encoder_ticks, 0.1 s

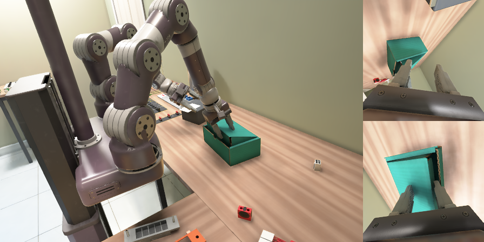R joints -28 25 22 111 -64 11 3, 438 -34 993, 34 -2 -94, -94 5 -34, 48. L joints 30 -7 80 83 -91 -54 -16, 442 198 1034, 60 -59 -53, 77 24 60, 54. Torso joints 792. Base. Camera -13 -738 1461, 32 84 -44, 90 -41 -13
1733,2336,2296,3309,1321,2178,2079,48,2385,1964,2960,2994,1018,1428,1865,54,792,0,0,2048

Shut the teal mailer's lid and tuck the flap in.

1757,2409,2208,3303,1759,2211,1625,58,2420,1935,2991,3046,1129,1416,1760,30,791,0,0,2048
